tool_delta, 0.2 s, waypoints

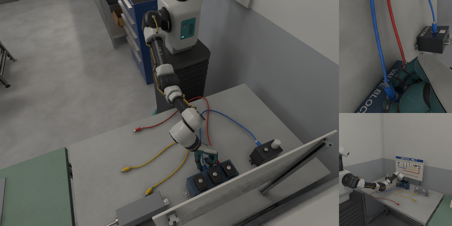R 134 784 300, 13 77 -62, 86 23 46, 16, tips 17 25 124, 15 67 126, 6 44 72, -10 41 64, -22 40 58. Base. Camera 1700, -2 80 61, 100 3 0

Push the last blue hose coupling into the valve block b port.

R499500501500500500502t494498500i499500501m500500501r500499501l500500501 B500500500
